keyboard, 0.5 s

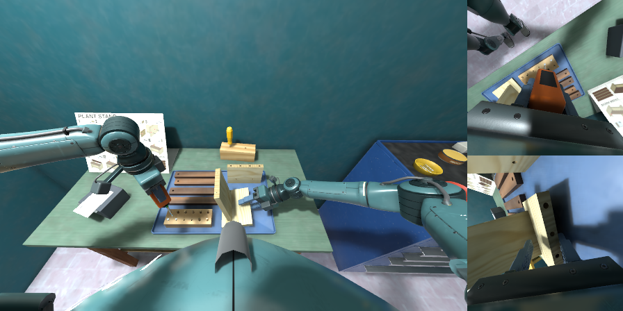R 49 600 310, -80 60 0, 60 80 1, 50. L -223 399 246, 0 100 0, -71 0 71, 42. Base. Head 0 45. Camera 644, 0 71 71, 100 0 0

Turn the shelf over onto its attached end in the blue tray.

R> d39 r9 w1 i5 q4 l2 x1 L> x10
